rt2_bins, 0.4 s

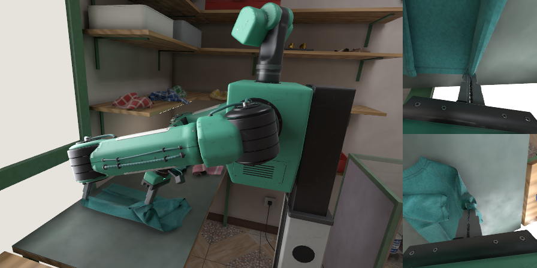R 413 99 918, 29 15 -95, 15 97 20, 2. L 729 62 850, 21 19 -96, 5 98 21, 3. Base. Camera 56 732 1387, 25 -93 -28, -96 -28 5

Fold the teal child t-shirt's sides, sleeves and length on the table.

0 126 90 130 143 127 159 255 127 112 129 143 128 128 255 128 128 128
